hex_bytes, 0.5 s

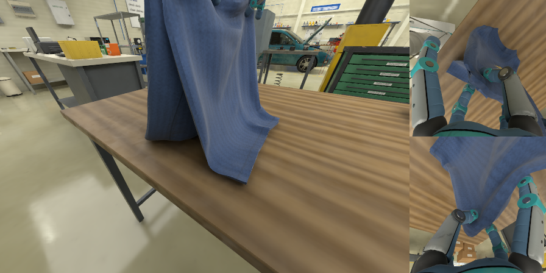R 90 -57 392, -18 97 14, -78 -22 59, 5, tips 0 -2 122, 76 0 122, 0 16 122, -75 0 122. L -32 -55 226, -18 98 13, -78 -22 58, 4, tips 0 13 122, 75 0 122, 0 -4 121, -81 0 120. Base. Head 0 34. Camera 192, 0 57 82, 100 0 0

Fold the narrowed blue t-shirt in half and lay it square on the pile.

7ED8B65316797FA7FCFFF8008008008008008008008008008008008008158B153368B80080FFFF800800800800800800800800800800800800800800800800800
